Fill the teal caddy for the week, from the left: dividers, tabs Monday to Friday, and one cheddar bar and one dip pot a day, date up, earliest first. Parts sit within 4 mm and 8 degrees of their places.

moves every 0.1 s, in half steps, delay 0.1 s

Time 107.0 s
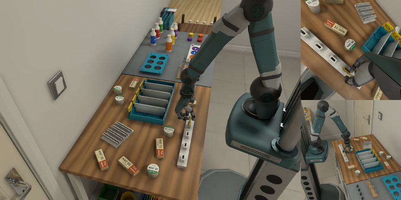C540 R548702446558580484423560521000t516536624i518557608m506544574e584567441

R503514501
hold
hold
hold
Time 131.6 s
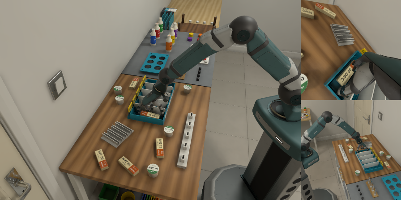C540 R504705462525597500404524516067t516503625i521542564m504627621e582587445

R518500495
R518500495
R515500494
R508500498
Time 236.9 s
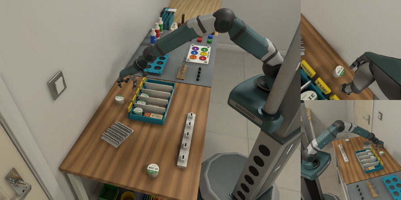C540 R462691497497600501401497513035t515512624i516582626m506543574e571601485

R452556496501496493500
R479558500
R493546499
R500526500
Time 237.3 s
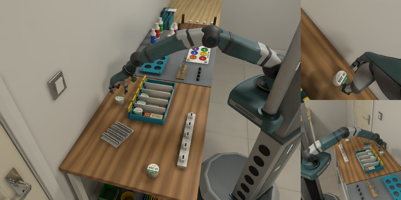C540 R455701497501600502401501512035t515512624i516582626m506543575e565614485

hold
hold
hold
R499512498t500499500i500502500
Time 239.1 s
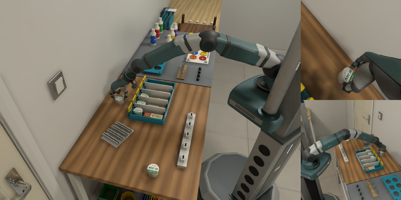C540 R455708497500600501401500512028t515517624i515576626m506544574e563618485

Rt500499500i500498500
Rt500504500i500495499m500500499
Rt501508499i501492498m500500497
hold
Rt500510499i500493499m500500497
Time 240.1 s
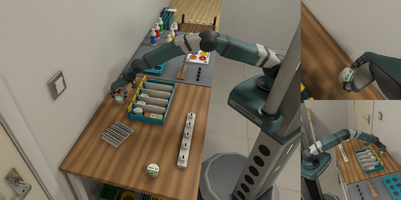C540 R455709497500600501401500512026t515518624i515574625m507544568e563618485

R500484500
R500468500m500500497
R501444502
R503424501
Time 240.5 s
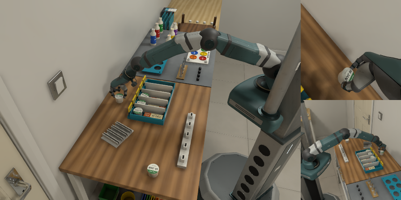C540 R455703497500600502401500512026t515518624i515574625m507544564e565615485

R514412504499502503500m500501498
R529418512500504504500
R556438525499506507500
R582462536501508511500
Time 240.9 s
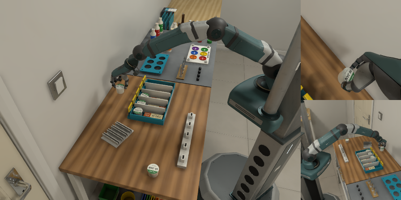C540 R461687499497600502401496514026t515518624i515574625m507545563e572600486

R598482541503510514500
R604494543503510514500
R604502543503510514500
R602504544503512514500
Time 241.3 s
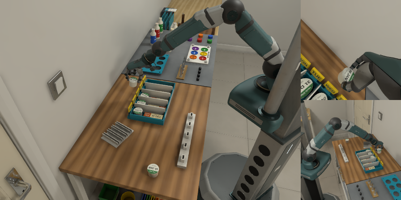C540 R481684508486599504403485521026t515518624i515574625m507545562e586584488

R596512540504510512500
R581524534505508509500
R551534523503506505500
R519534510
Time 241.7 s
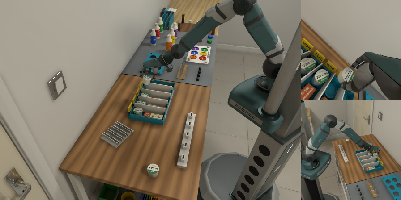C540 R497688514478597508406477526026t515518624i515574625m507545562e593578489

R502522504
R499508503
hold
hold
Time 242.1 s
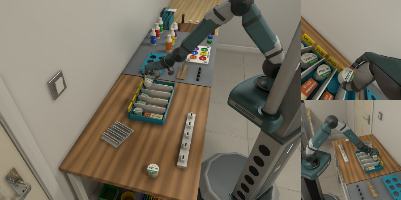C540 R497691515478597508406477527026t515518624i515574625m507545562e592580490

R499514498499500498500
R499528498
R500542500
R500548500
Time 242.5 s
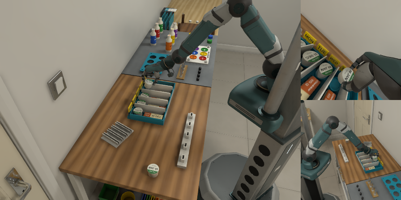C540 R497696515479598507406478527026t515518624i515574625m507545562e589582491

R502548499
R502540499
R500528500
R500520500
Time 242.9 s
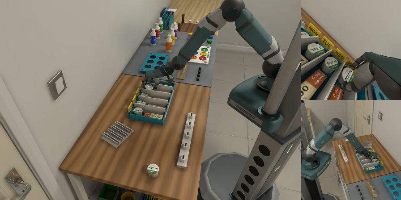C540 R497705514479598507406478527026t515518624i515574625m507545562e584587492

hold
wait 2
Rt500506499i501494499
Rt500502500i500498500
Rt500499500i500501500
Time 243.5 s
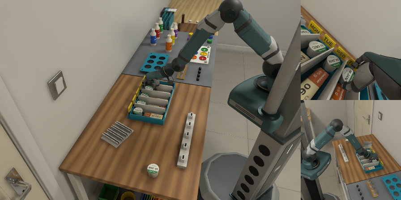C540 R497706514479598507406478527027t515518624i515575625m507545562e583588492

Rt500497500i500503500
Rt500495500i500505500
Rt500495500i500506500m500499505
Rt500495500i500504500m500499506
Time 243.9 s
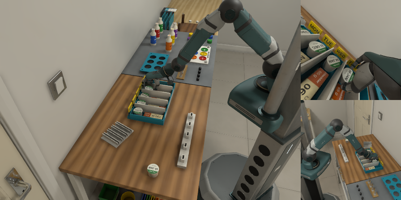C540 R497706514479598507406478527033t515514624i515580625m507544564e583588492

Ri500501500m500500507
Rt501497500m500500506
Rm500500505
R500498500
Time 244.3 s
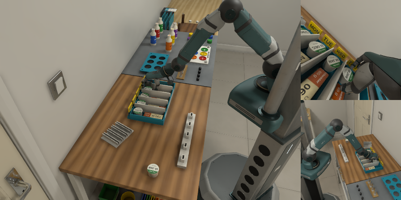C540 R497706514479598507406478527036t515512624i515581625m507544572e583588492

R500488500m500500502
R500472500
R504444498t500501500
R504420491502498499500t500502500
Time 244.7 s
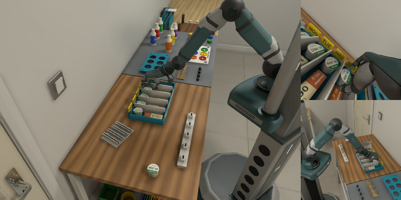C540 R497700514479598507406478527037t516510624i515581625m507544574e587584491

R505418461501492497500
R504434430500486496500
R503462403499482494500
R503486390499478494500
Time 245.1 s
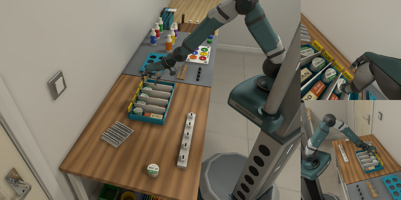C540 R498686502481598506404480518035t516512624i515581625m507544574e595576485

R503498381499476494500
R502500379500476496500
R501500377500476496500
R503500376499476494500
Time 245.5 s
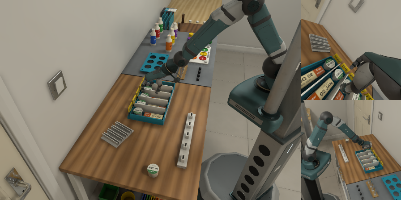C540 R499686478484599503401484502035t516512624i515581625m507544574e596575477

R503500376499476494500
R503500376499476494500
R503500376499476494500
R504500378500476496500
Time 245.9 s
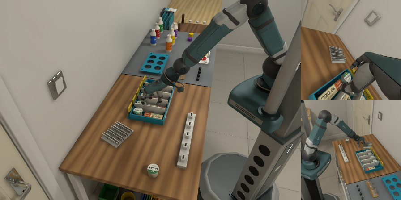C540 R499686454488599501402489485035t516512624i515581625m507544574e596575469

R504500378500476496500
R504500378502476495500
R503498376502476495500
R503500376502476495500
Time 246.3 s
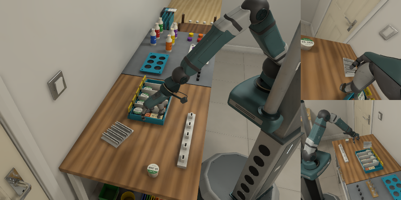C540 R500686430492600501406493468035t516512624i515581625m507544574e594578460

R505498376502478495500
R506500377503478496500
R506498377503478496500
R504502378504478498500
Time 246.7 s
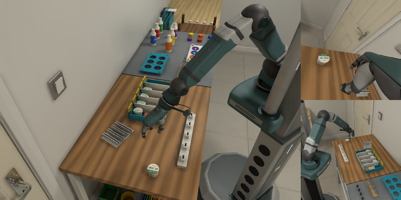C540 R501686405495600502412497453035t516512624i515581625m507544574e592582451

R505514384504478498500
R505530398504480498500
R504550430504488498500
R505566461502494499500
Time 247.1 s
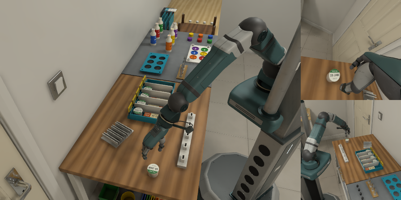C540 R501692385497600505419500442035t516512624i515581625m507544574e587591441

R503562485
R502546495
R502524499
hold
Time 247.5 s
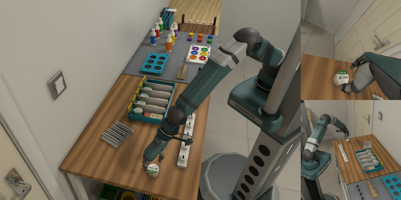C540 R501702383497600505419500441035t516512624i515581625m507544574e584596438

R500500500
R500500500500500500500
R500502500t500498500i500502500
R500512500
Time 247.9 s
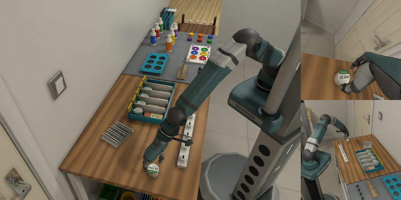C540 R501703383497600505419500441036t516512624i515582625m507544574e584596438

R499522498
R499528498
R500528500
R501516502
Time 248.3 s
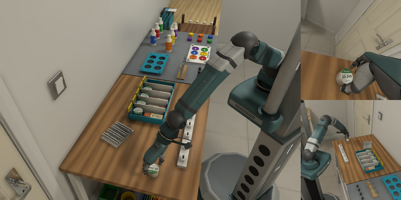C540 R501708383497600505419500441038t516510624i515583625m507544574e582599437

hold
R500500500
hold
Rt500506500i500494500
Rt500502500i500498500
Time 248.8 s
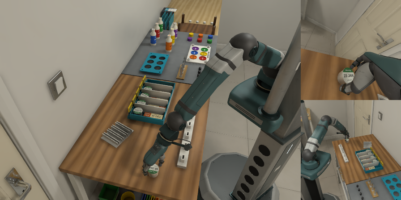C540 R501708383497600505419500441036t516511624i515582625m507544574e582600437

Rt500506500i501494500m500500498
Ri500495500m499500500
Rm500500501
Rt499504500i499495500
